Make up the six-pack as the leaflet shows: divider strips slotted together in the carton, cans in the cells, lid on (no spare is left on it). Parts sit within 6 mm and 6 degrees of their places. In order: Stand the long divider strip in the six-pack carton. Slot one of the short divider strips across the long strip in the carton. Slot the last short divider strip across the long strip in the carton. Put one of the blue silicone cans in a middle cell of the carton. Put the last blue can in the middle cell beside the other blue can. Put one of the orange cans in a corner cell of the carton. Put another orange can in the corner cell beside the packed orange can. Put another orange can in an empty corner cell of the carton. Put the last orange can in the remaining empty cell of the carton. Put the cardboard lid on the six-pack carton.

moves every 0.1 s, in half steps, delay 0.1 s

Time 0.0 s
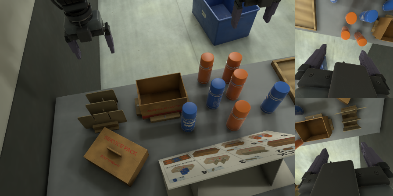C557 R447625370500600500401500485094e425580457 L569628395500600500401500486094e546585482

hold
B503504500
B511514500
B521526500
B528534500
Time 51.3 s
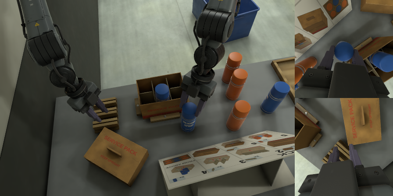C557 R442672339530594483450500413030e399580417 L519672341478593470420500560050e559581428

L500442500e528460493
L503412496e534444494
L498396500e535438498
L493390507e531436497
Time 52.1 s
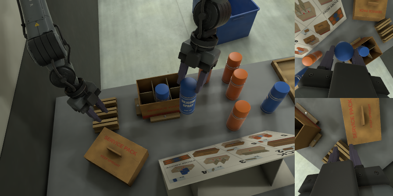C557 R442672339530594483450500413030e399580417 L515636347478593470420501560050e574558428

L439458581
L436468586
L437472584
L442488575e494490499
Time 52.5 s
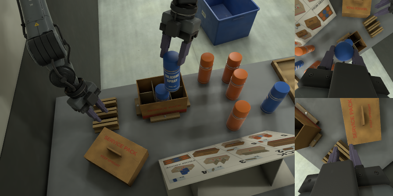C557 R442672339530594483450500413030e399580417 L502627365478593469420501560050e576555429

R500500500 L453510561e489502496
L474540534e494520497
L492564513e500536498
L500562502e498534498
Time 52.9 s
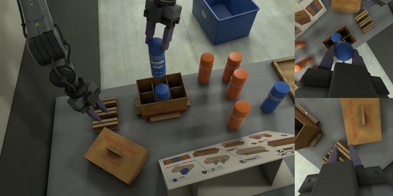C557 R442672339530594483450500413030e399580417 L494632376478593470420500560050e575559428

L500548498
L500528498
hold
L500498500
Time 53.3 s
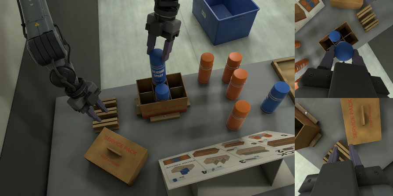C557 R442672339530594483450500413030e399580417 L494641376478593470420500560050e574562428

hold
L500500500
L502510500
L502522500500498502500
L502528500
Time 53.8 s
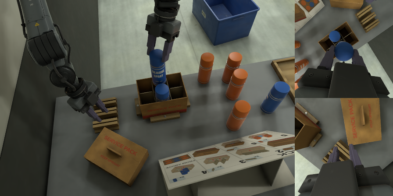C557 R442672339530594483450500413030e399580417 L494643376477593470420500559050e575564428

L500530500
L500542500
L500556500
L500568500e490532500
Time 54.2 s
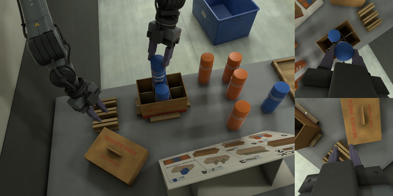C557 R442672339530594483450500413030e399580417 L494651376477592470419500559050e574570428

L500572500
L500564500
L500552502
L500536500
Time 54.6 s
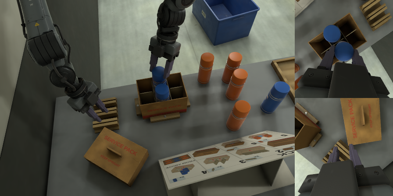C557 R442672339530594483450500413030e399580417 L494666376477593470419499559050e572578429

L502524500
L500510500
L500502500
hold
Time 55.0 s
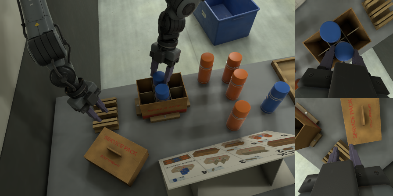C557 R442672339530594483450500413030e399580417 L494671376477592470419500559050e572580429

hold
L500500500500500500510
hold
hold
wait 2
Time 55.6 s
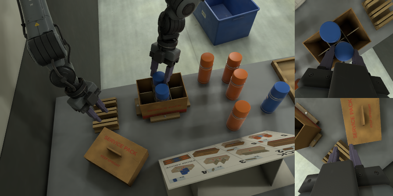C557 R442672339530594483450500413030e399580417 L494671376477592470419500559058e572580429

hold
L500486500
L500460500
L515446505500500500512e526466501
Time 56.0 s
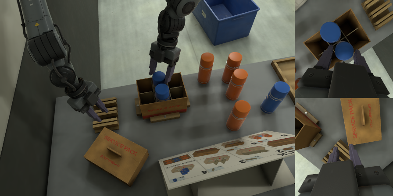C557 R442672339530594483450500413030e399580417 L494667376477592470419500559060e573578429

L546448516e552460507
L574466529
L591490538
L598506542
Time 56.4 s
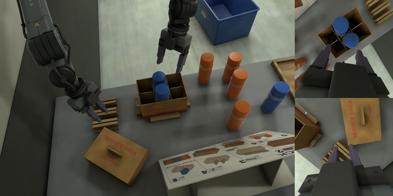C557 R442672339530594483450500413030e399580417 L511659383477592469419500559072e588572433

L600512544500502498500e591494546
L600510542e586490552
L599508540e583498559
L585510535502500500500e570496555
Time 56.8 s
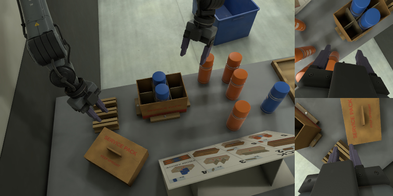C557 R442672339530594483450500413030e399580417 L531661391478593469420501560072e608571444

L562508527
L536504514
L515502507
hold
